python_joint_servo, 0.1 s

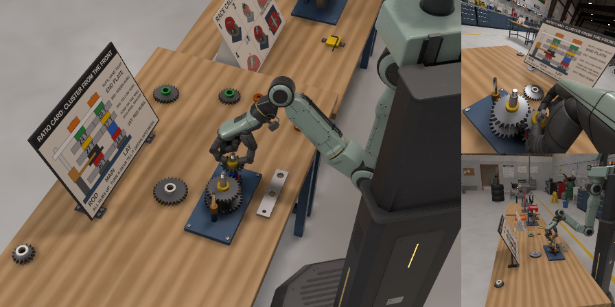R joints -50 -4 132 27 -96 -5, 232 377 109, -29 10 -95, 33 94 0, 16, tips 23 32 129, 23 79 131, 8 55 76, -13 51 68. Torso joints 655. Base. Camera -917 623 1464, 65 -14 -75, -20 -98 0
arm.servo_j([-0.868, -0.065, 2.300, 0.467, -1.669, -0.079])
arm.gripper.move(0.016)
arm.move_thumb(0.023, 0.032, 0.129)
arm.move_index(0.023, 0.079, 0.131)
arm.move_middle(0.008, 0.055, 0.076)
arm.move_ring(-0.013, 0.051, 0.068)
torso.move(0.655)
base.move(0.000, 0.000, 0.000)

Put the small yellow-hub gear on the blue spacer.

arm.servo_j([-0.869, -0.079, 2.284, 0.464, -1.640, -0.092])
arm.gripper.move(0.000)
arm.move_thumb(0.024, 0.047, 0.122)
arm.move_index(0.026, 0.063, 0.123)
arm.move_middle(0.008, 0.054, 0.076)
arm.move_ring(-0.013, 0.050, 0.068)
